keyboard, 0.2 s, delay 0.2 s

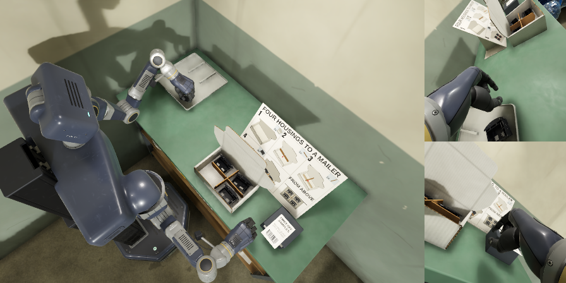R 159 994 157, 51 73 45, 55 -68 48, 5, tips 15 32 124, 16 62 126, 7 43 74, -10 40 66, -22 39 59. L -104 967 728, 9 100 1, -88 7 46, 7, tips 15 -31 124, 15 -63 125, 6 -43 74, -10 -40 66, -22 -39 60. Base. Camera 1906, 2 89 46, 100 -2 0

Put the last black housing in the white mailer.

R> x1 L> a11 f8 w44 q2 j2 x1
